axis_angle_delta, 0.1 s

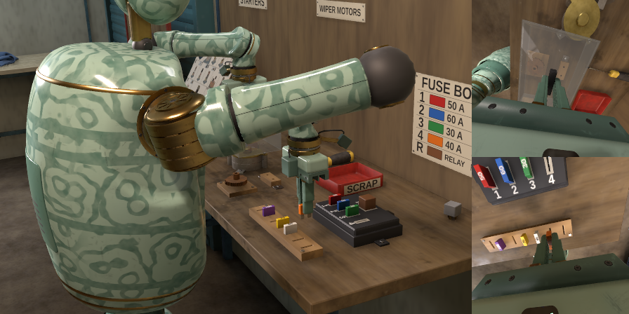R 365 -83 942, 1 0 -100, 1 -100 0, 8. L 409 319 1019, 0 0 -100, 100 0 0, 11. Base. Camera -183 -1094 1444, 35 88 -32, 92 -38 -5

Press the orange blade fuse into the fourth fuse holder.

right position: 4.4 -0.8 0.6; rotation: -0.65 0.74 -0.19 0.2; gripper: 0.0
left position: 0.0 0.0 0.0; gripper: 0.0
base: 0.0 0.0 0.0
